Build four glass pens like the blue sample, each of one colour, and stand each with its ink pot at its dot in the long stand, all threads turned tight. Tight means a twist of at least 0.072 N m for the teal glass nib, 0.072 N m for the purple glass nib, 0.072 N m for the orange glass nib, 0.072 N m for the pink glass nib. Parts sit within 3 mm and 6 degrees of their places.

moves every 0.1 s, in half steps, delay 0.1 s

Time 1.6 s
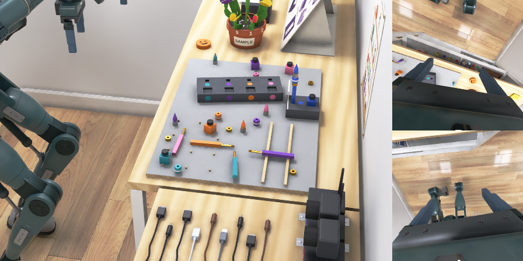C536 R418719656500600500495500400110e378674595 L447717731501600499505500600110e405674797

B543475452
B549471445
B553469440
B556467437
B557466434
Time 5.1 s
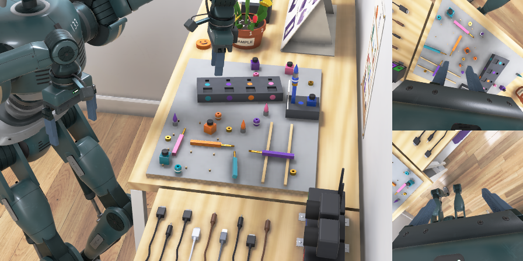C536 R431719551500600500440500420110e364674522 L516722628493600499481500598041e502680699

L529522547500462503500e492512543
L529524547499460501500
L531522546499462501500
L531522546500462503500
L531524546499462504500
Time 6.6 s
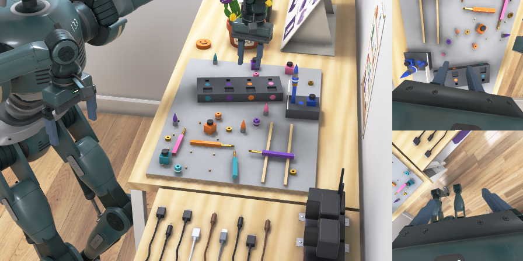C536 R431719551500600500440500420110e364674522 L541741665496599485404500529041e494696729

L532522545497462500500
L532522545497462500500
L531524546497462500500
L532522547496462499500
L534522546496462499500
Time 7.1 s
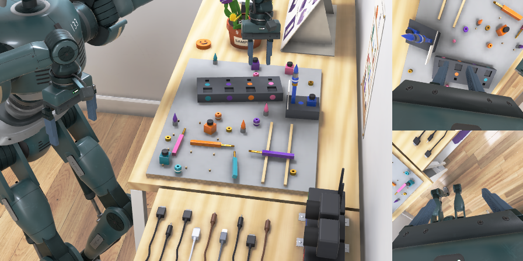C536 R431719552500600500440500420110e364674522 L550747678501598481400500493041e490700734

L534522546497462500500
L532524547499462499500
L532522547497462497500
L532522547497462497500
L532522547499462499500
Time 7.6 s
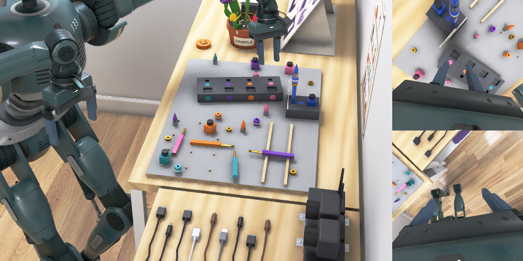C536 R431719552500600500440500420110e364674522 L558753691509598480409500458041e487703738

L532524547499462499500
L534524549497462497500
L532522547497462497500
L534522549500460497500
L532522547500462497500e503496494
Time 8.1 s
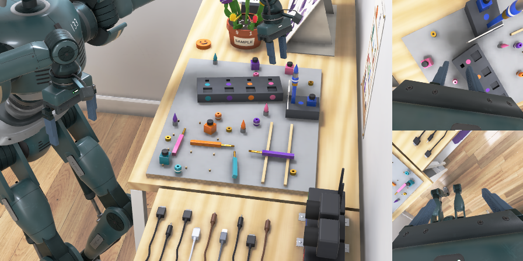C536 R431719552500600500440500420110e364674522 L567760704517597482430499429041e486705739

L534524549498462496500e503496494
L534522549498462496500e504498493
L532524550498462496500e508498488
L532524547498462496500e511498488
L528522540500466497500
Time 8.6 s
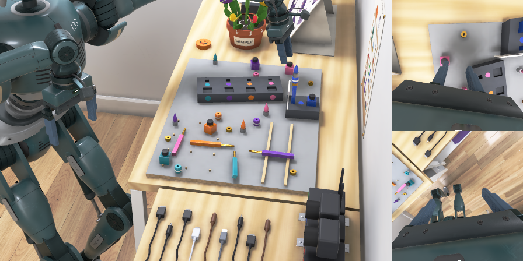C536 R431719551500600500440500420110e364674522 L576766717526596489459500409041e488704737

L521522536500472497500
L513518521500482497500
L506512511500488500500
L503506503500494500500
hold
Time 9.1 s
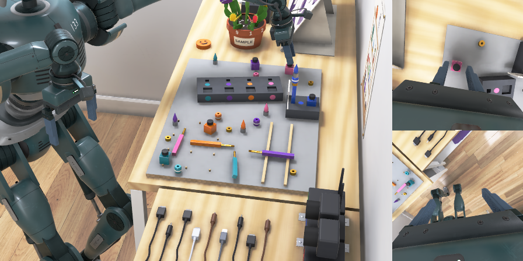C536 R431719552500600500440500420110e364674522 L580771724528596494479500402041e491704734

hold
hold
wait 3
L501510501
L501520501
L501532501
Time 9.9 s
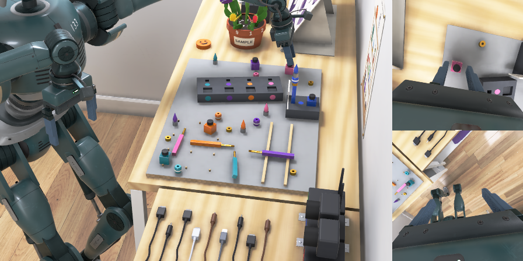C536 R431719552500600500440500420110e364674522 L581773724529596494479500402041e491705733

L500536500
L500530500
L500518500
L500508500
hold
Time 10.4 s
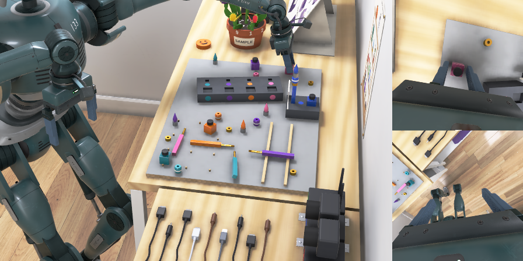C536 R431719552500600500440500420110e364674522 L581779724529596494478500402041e492706732

hold
L500500500500500500460
L500500500500500500460
L500500500500500500463
hold
hold
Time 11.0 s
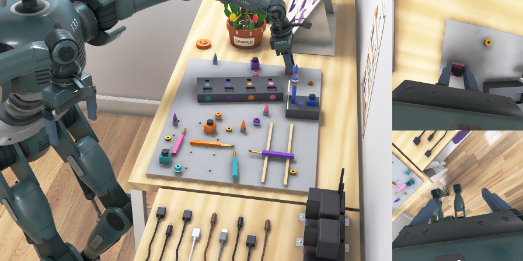C536 R431719552500600500440500420110e364674522 L581779724529596493478500402027e492706732

hold
hold
hold
L500484500
L498466496500498500500
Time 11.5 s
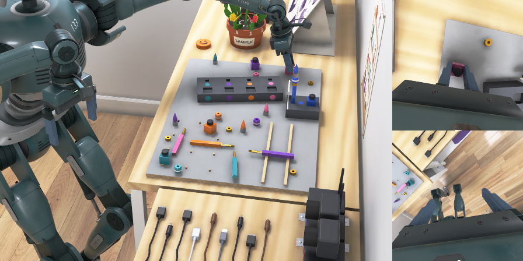C536 R431719552500600500440500420110e364674522 L581779724529596493478500402027e492706732

L493450482500494500500
L484446465500490500500
L472454440500486500500
L461472422501486501500
L458486410501486501500
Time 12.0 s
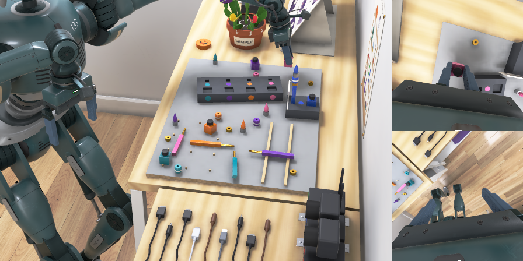C536 R431719552500600500440500420110e364674522 L577768717529596496485500401027e489704737

L457496409500486500500
L456500410499486501500
L459504416499486501500
L467508433499488501500
L478510457500492500500
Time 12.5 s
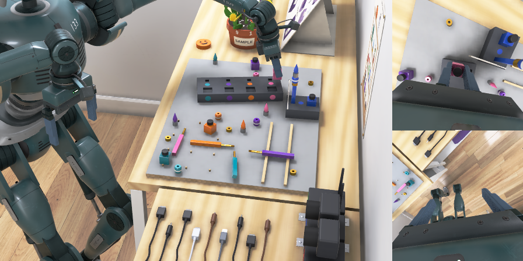C536 R431719552500600500440500420110e364674522 L566766693529596500498500400027e489704736

L487510476500496500500
L496506490499498501500
hold
hold
L500500500
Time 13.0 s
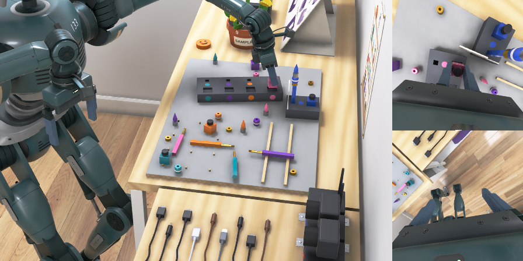C536 R431719552500600500440500420110e364674522 L563768686529596501503500400027e490704734

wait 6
L499500501
hold
hold
hold
L500502500
L500504503
L500506503
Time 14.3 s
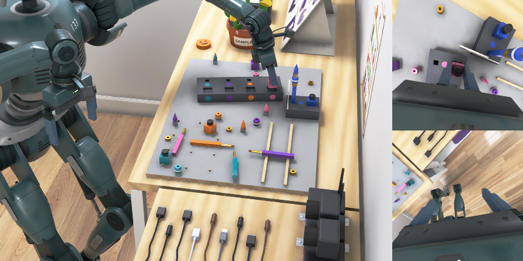C536 R431719552500600500440500420110e364674522 L562769687529596501503500400027e490704735

L499508501
L500510500
L500512500
L500514500
L500514500
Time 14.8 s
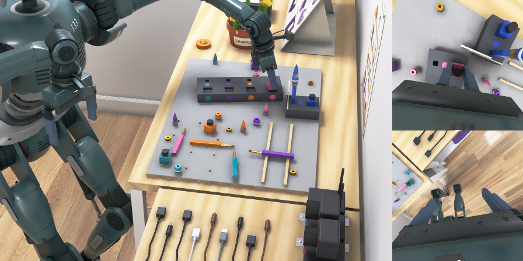C536 R431719552500600500440500420110e364674522 L562772687529596501502500400027e490704734

L500510500
L500508500
hold
hold
hold
L500500500501500499512
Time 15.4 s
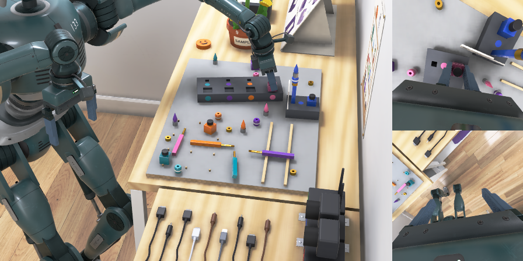C536 R431719551500600500440500420110e364674522 L563773687529596501503500400027e491704734

hold
L500500500500500500500
hold
hold
hold
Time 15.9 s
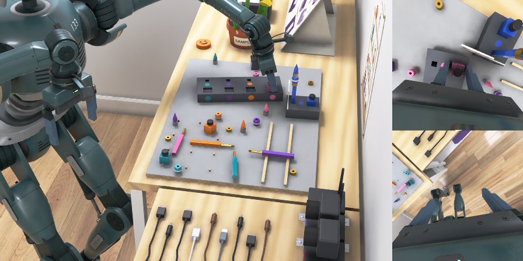C536 R431719552500600500440500420110e364674522 L563773687529596501503500400039e491704734

L500482500
L497460497500502500503
L486446486500508500500
L470448471500516500500
L448462450500524500500
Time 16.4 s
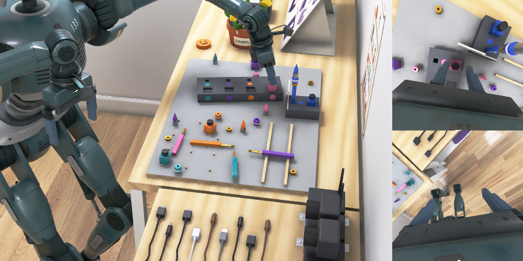C536 R431719552500600500440500420110e364674522 L559763684529596499496500400042e489704736

L431478434500526500500
L420490424500528500500
L420498424500528500500
L418502424499528501500e508486486
L418502424499528501500e515484481
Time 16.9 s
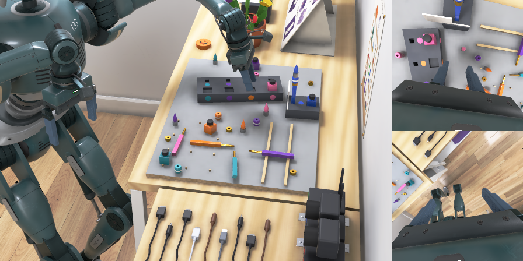C536 R431719552500600500440500420110e364674522 L539761664528595492471500404042e489703736

L422500425499528501500
L420504424500528503500
L423512427500528500500
L425522431500528500500
L444534449499522501500
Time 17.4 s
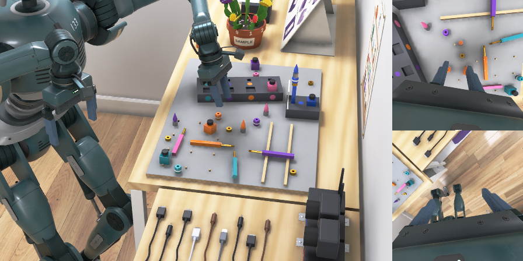C536 R431719551500600500440500420110e364674522 L520762646526596486449501414042e494700729

L465540467499516501500e516496474
L484534485500512500500
L494522494500508500500
L497512500
hold
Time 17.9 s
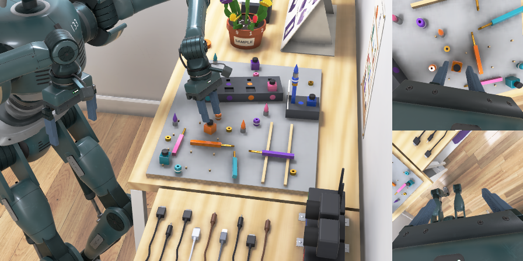C536 R431719551500600500440500420110e364674522 L513771640524596483439501421042e498700722

L500500500
hold
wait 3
L501510499
L501520499
L500530500500498500500
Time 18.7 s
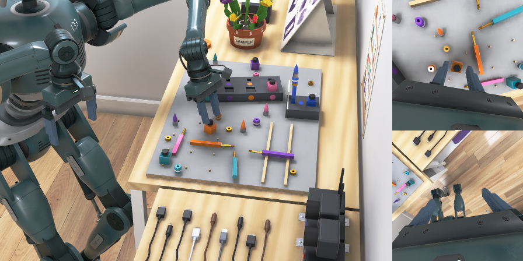C536 R431719552500600500440500420110e364674522 L513772639523596482439500421042e499700722

L500536500
L500530500
L500520500
L500508500
L500504500
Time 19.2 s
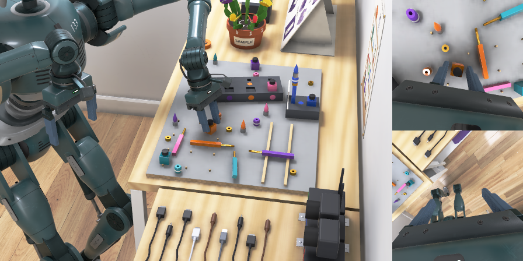C536 R431719552500600500440500420110e364674522 L513779639524596483440500420042e500702720

hold
L500500500499500501460
L500498500497500500460
L500500500499500499460
L500500500
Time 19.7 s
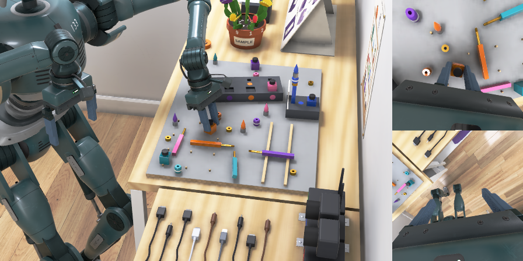C536 R431719552500600500440500420110e364674522 L513779639524595481440499420027e500703721

hold
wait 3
L500484500500498500500
L503464506500494500500
L513450518501486501500
L526446536501478501500
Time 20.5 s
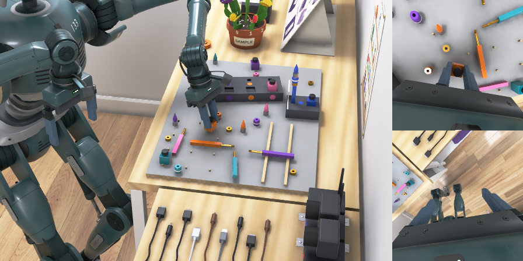C536 R431719551500600500440500420110e364674522 L513776640524595482442499419027e499702722

L542458560500472500500
L554474577501470499500
L561490583501468499500
L563498585500468500500
L563502588500466500500
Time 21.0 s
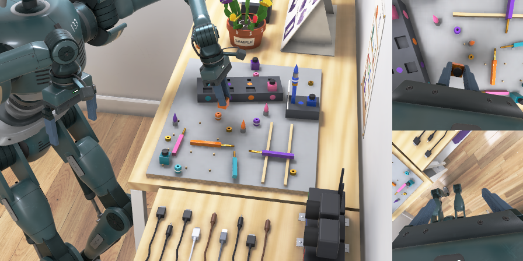C536 R431719552500600500440500420110e364674522 L525766656528595489464500407027e490704734

L560504588501466499500
L560504588501468499500
L558504584501470499500
L547508567501474501500
L532510545500482500500
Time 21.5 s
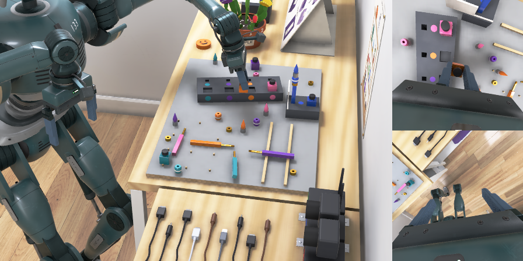C536 R431719552500600500440500420110e364674522 L542767682530596498496500400027e482708743

L518508525501490499500
L507506510501496499500
L501504501
hold
hold
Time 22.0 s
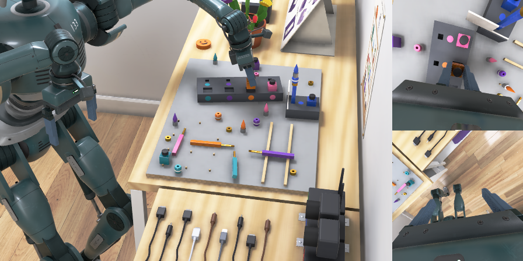C536 R431719551500600500440500420110e364674522 L546769686530595501502500400027e481708743

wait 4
L501500499
L501502499500498500500
L501504499
L500506500
L500508500
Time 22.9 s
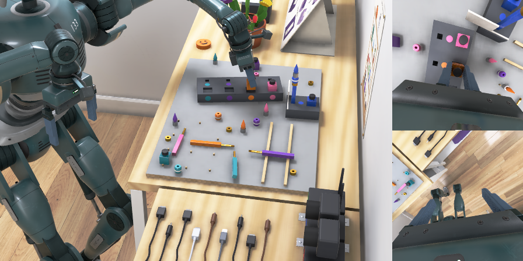C536 R431719552500600500440500420110e364674522 L546770686530595501503500400027e482708743

L500508500
L500510500
L500512500
L500510500
L499508501
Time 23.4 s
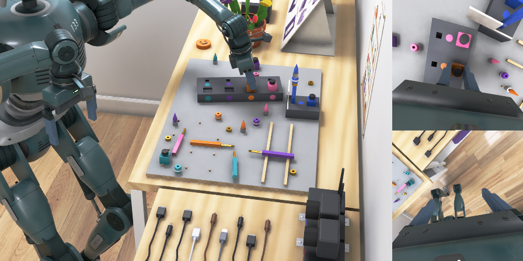C536 R431719552500600500440500420110e364674522 L546773686530595501503500400027e482708743

hold
hold
L500502500
hold
hold
L500502500500500500512
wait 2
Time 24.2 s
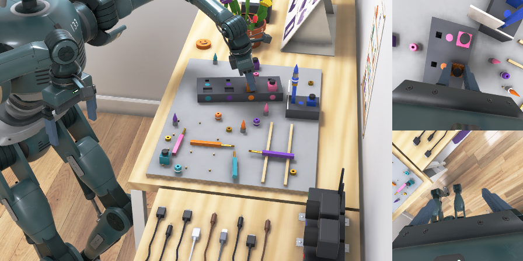C536 R431719552500600500440500420110e364674522 L546773686530595501503500400032e482708743

hold
hold
hold
L500480500
L500458503499500501503
L502442516500500503500
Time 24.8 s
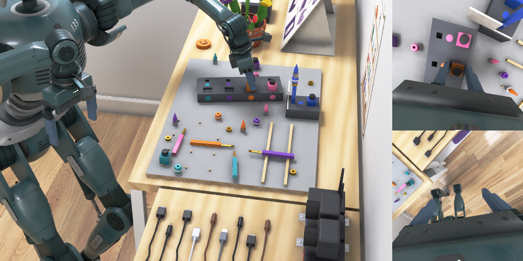C536 R431719551500600500440500420110e364674522 L546771686530595501503500400039e482708743

L504440537500498506500
L509462566500498508500
L512488592500498508500
L514510607500498508500
L514524607500498508500
